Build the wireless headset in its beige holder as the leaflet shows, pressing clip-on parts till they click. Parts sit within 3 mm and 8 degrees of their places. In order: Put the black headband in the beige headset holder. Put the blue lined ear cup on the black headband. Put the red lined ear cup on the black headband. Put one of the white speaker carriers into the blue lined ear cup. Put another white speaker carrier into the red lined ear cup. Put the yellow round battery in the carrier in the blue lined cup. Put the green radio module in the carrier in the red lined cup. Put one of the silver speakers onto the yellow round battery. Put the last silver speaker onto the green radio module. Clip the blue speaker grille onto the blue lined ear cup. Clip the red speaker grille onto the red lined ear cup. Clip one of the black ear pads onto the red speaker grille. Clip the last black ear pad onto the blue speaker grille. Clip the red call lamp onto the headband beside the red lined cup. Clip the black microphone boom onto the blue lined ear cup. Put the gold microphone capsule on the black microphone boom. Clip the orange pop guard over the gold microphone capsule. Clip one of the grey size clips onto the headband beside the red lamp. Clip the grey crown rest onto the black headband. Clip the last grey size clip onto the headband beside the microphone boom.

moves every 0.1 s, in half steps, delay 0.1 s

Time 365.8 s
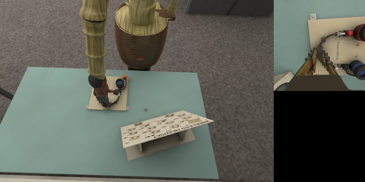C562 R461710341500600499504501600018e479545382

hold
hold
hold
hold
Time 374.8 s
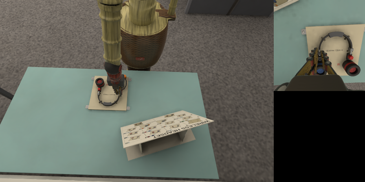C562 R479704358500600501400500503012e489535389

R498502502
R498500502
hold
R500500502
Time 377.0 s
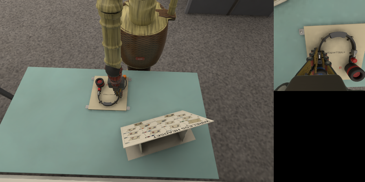C562 R479710358500600501400500503012e488540386

hold
R500504502
R500494502
R500492502
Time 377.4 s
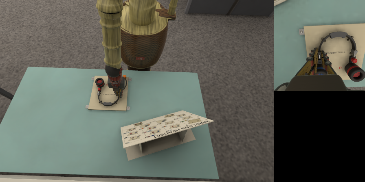C562 R479710358500600501400500503012e488540386

hold
R501492504
hold
hold
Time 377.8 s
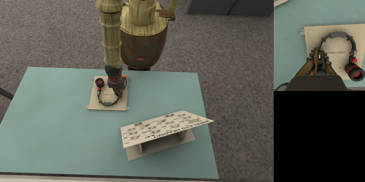C562 R479709358500600501400500503012e488539387

hold
R500502502
R500504502500498500510
hold
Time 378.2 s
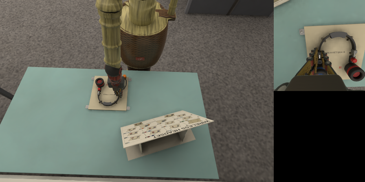C562 R479709358500600500400500503012e488539387

R500500502500500500500
hold
hold
hold
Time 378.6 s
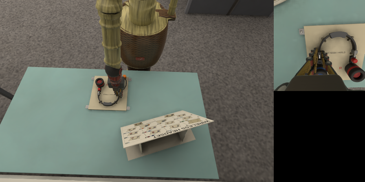C562 R479710358501600501400501503016e488540386

R500494502
R502474502
R500452502500500500540
R496428503500500500540
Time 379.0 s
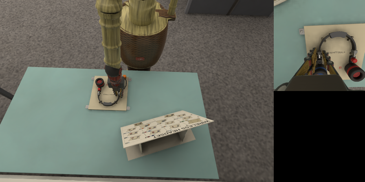C562 R479708358501600501400501503022e488539387

R491418508500500500540
R479410508500500500540
R464410513500500500540
R446416516500500500537
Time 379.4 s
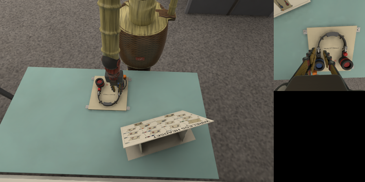C562 R477693359500600500400500502033e490526396

R435426520502500500500
R437442520
R448458518
R472478511
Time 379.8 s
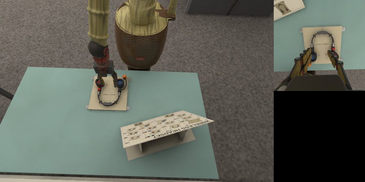C562 R465678362501600500400501502068e487516407

hold
R500498502
hold
hold
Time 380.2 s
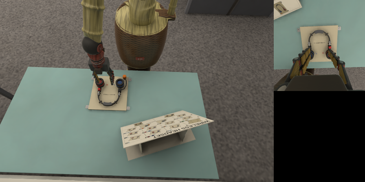C562 R461676363501600501400501502070e486515408

hold
hold
hold
hold
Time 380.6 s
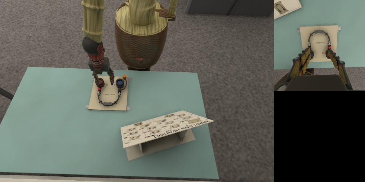C562 R461676363501600501400501502070e486515408

hold
hold
hold
hold
